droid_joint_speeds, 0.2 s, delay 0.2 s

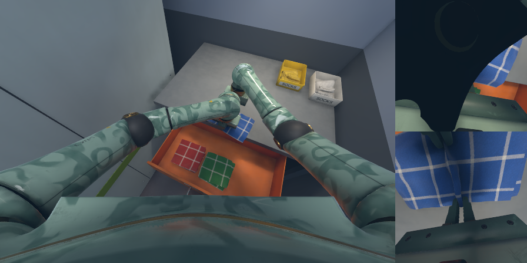R joints 54 8 -33 56 68 -117 -92, 581 -180 815, 0 -1 -100, 46 89 -1, 10. L joints 62 -9 -81 66 68 -91 75, 478 -128 822, 26 -13 -96, -44 -90 0, 3. Torso joints 338. Base. Head 0 60. Camera 133 0 1357, 50 0 -87, 0 -100 0

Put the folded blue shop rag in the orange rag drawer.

[-0.01, 0.00, 0.01, 0.06, 0.03, -0.07, 0.06, 0.95, 0.00, 0.00, 0.00, 0.01, 0.00, 0.00, 0.00, 1.00, 0.000, 0.000, 0.000, 0.00, 0.00, 0.00]
